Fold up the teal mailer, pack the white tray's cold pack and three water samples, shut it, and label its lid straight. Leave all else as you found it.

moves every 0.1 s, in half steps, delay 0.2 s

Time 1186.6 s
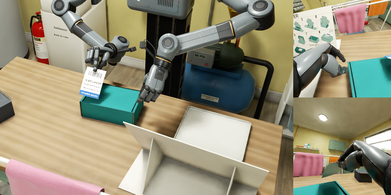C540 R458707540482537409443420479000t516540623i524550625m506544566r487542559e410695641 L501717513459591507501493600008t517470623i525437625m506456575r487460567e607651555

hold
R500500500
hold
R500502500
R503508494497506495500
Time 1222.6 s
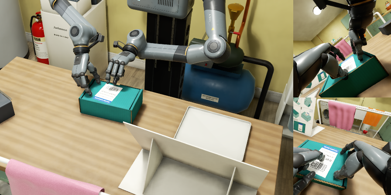C540 R452728540542589484462502408043t518506624i527587625m506544573r487541565e396670648 L472724545476579443529562573017t516477623i526431625m506456575r487460567e574693558

hold
hold
L499510494t500502501
L497514493t500503501
L497516491
L498518489t500506501
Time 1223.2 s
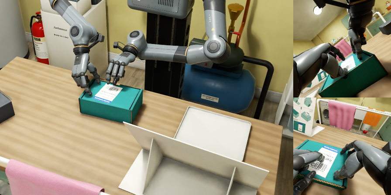C540 R452728541542590484462502408043t518506624i527588625m506544573r487541565e396670648 L472725546476579443529562573014t517473623i526431625m506456575r487460567e574693559

L496518487t501507502
L495518483t501508502
L493518479t501509502
L494520477t502509502
L494520475t502509502
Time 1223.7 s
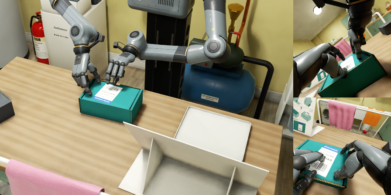C540 R452728541541590484461502408043t518507624i527589625m506544573r487541565e396670648 L471725546476579443529562573013t516473623i526431625m506456575r487460567e574694559

L492522472t503509502
hold
hold
Lt504506501
Lt505505501
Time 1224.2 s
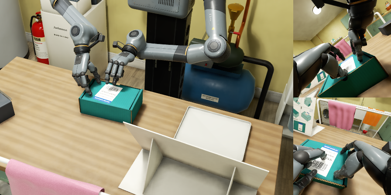C540 R452728541541590484461502408043t518507624i528590625m506544573r487541565e396670648 L471724545476579444530561573018t515478624i526431625m506456575r487460567e574693559

hold
L496526477
L494524477t505504501
L494522477
L493520479t505503501
L495518479t505501501
L495516481t505500501
L495512483t505499501
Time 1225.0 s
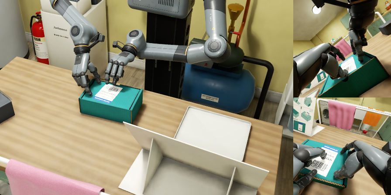C540 R452728541541590484461502408043t518507624i527590625m506544573r487541565e396670648 L471724544476579444530561574020t516480624i526431625m506456575r487460567e574693558

L494510485t505497500e495494495
L496508487t505496500
L496504489t504494500
L496500489t504493499
L495498491t503492499
